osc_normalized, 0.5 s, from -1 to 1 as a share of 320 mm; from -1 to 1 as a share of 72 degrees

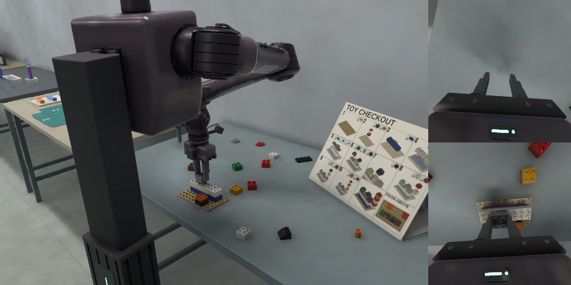R 276 42 75, 0 1 -100, -13 -99 -1, 30. L 539 369 50, 0 -1 -100, 30 -95 1, 44. Base. Camera -574 -754 658, 70 61 -37, 63 -77 -7

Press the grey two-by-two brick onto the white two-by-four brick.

[-0.001, 0.006, -0.026, -0.008, 0.001, 0.000, 1.00, 0.000, 0.000, 0.000, 0.000, 0.000, 0.000, 0.19, 0.000, 0.000, 0.000]
